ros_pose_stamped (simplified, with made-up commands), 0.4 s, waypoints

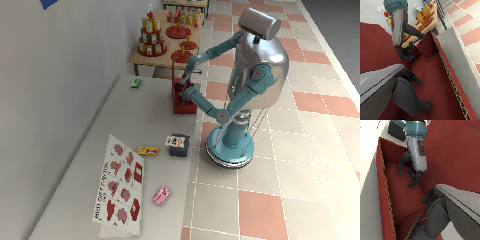R 478 -93 828, -9 -6 -99, 78 62 -10, 28, tips 16 17 106, 16 76 108, 6 43 74. L 488 37 797, 1 0 -100, -47 89 -1, 30, tips 16 -17 124, 15 -80 125, 6 -44 73. Base. Camera 555 1197 1912, -3 -66 -75, -100 0 4
right_pose: {position: {x: 0.4783, y: -0.0935, z: 0.8275}, orientation: {x: -0.433, y: -0.900, z: 0.045, w: 0.026}}
right_gripper: {position: 0.0278}
right_thumb: {thumb_x: 0.0158, thumb_y: 0.0171, thumb_z: 0.1065}
right_index: {index_x: 0.0164, index_y: 0.0765, index_z: 0.1078}
right_middle: {middle_x: 0.0062, middle_y: 0.0434, middle_z: 0.0741}
left_pose: {position: {x: 0.4877, y: 0.0368, z: 0.7969}, orientation: {x: -0.240, y: 0.971, z: -0.002, w: 0.004}}
left_gripper: {position: 0.0301}
left_thumb: {thumb_x: 0.0157, thumb_y: -0.0169, thumb_z: 0.1236}
left_index: {index_x: 0.0155, index_y: -0.0805, index_z: 0.1249}
left_middle: {middle_x: 0.0065, middle_y: -0.0435, middle_z: 0.0732}
base: {forward: 0.0000, left: 0.0000, turn_left: 0.000}

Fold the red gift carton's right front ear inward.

right_pose: {position: {x: 0.4591, y: -0.0722, z: 0.8245}, orientation: {x: -0.563, y: -0.822, z: 0.073, w: 0.053}}
right_gripper: {position: 0.0275}
right_thumb: {thumb_x: 0.0160, thumb_y: 0.0179, thumb_z: 0.1068}
right_index: {index_x: 0.0164, index_y: 0.0761, index_z: 0.1070}
right_middle: {middle_x: 0.0066, middle_y: 0.0434, middle_z: 0.0731}
left_pose: {position: {x: 0.4839, y: 0.0407, z: 0.7798}, orientation: {x: -0.234, y: 0.972, z: 0.003, w: 0.000}}
left_gripper: {position: 0.0416}
left_thumb: {thumb_x: 0.0156, thumb_y: -0.0076, thumb_z: 0.1246}
left_index: {index_x: 0.0148, index_y: -0.0850, index_z: 0.1257}
left_middle: {middle_x: 0.0065, middle_y: -0.0436, middle_z: 0.0725}
base: {forward: 0.0000, left: -0.0001, turn_left: 0.000}
